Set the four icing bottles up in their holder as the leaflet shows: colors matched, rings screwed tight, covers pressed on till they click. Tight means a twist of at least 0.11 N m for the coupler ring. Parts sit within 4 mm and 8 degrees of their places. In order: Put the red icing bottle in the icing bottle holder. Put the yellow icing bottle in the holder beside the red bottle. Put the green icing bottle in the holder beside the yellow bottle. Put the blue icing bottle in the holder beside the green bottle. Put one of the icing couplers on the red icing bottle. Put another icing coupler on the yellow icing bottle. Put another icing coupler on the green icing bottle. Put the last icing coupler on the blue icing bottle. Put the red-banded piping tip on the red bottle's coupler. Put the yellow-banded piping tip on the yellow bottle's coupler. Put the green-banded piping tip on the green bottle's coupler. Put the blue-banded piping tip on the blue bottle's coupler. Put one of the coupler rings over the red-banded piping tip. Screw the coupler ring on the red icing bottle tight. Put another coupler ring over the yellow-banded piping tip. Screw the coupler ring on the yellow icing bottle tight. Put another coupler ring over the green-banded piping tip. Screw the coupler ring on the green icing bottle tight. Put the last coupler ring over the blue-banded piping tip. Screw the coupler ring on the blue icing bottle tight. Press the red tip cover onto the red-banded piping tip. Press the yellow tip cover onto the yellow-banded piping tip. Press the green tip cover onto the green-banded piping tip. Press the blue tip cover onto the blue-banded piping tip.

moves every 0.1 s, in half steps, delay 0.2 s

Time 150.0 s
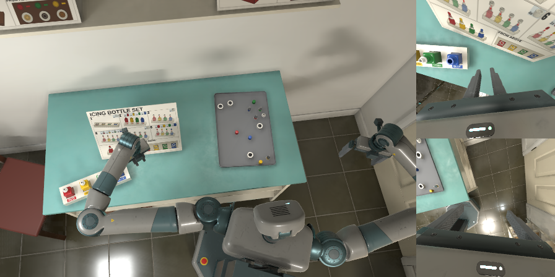C568 R674832362500600500596500472128e725792300 L435877375499600500582501557027e404811297

L658512559
L658514559
L657512561
L656512563e568534679
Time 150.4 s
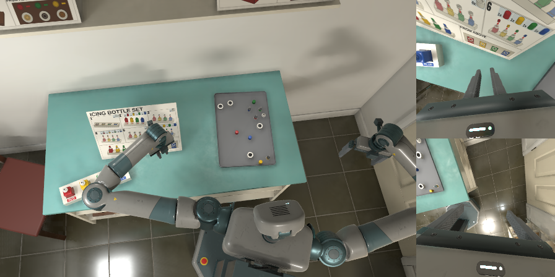C568 R674832362500600500596500472128e725792300 L462880385499600500582501558027e406815322

L656512563e585532676
L655512565e595530666
L653514566e608530656
L652514567e617528645
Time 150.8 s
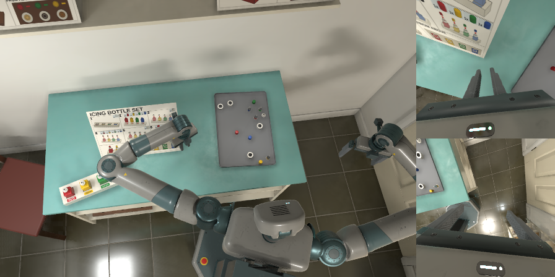C568 R674832362500600500596500472128e725791300 L488882396500600500582501558027e416821352

L652514567e627522635
L653512569
L652512571
L651512573
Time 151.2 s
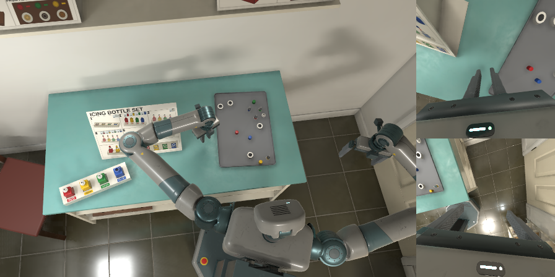C568 R674832362500600500596500472128e725791300 L514885408500600499582501558027e435826378

L649512574
L648512575
L646512576
L644514577
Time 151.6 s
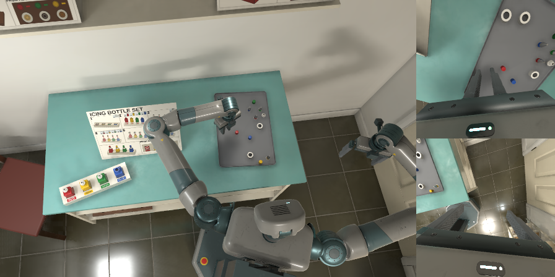C568 R674832362500600500596500472128e725792300 L540887421500600499582501558027e460829396

L644514580
L642514581
L637512580
L621514572
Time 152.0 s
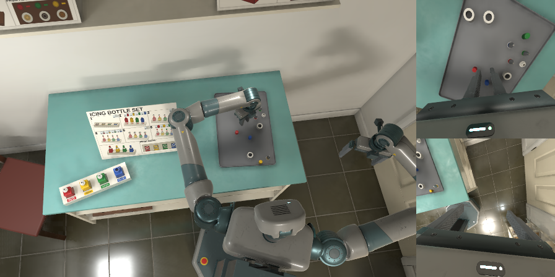C568 R674832362500600500596500472128e725791300 L565890434500600499582501558027e486830406

L600518561
L567522543
L539524529
L516516515
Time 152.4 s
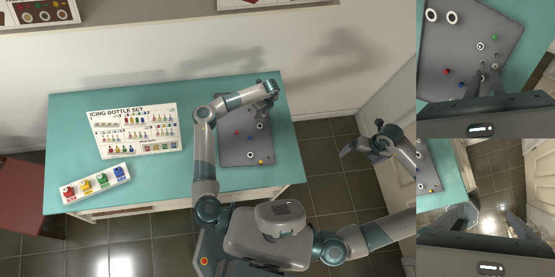C568 R674832362500600500596500472128e725791300 L587893446500600499582501558027e511830409

hold
L498500501
hold
hold
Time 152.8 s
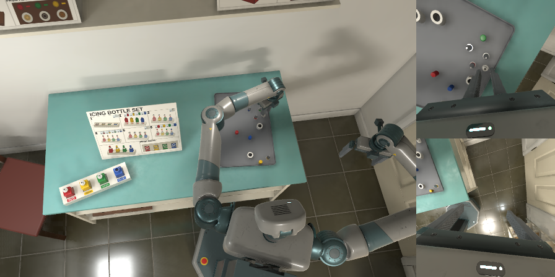C568 R674832362500600500596500472128e725791300 L593896450500600499582500557027e518831409

hold
hold
L494498499
L493498498
hold
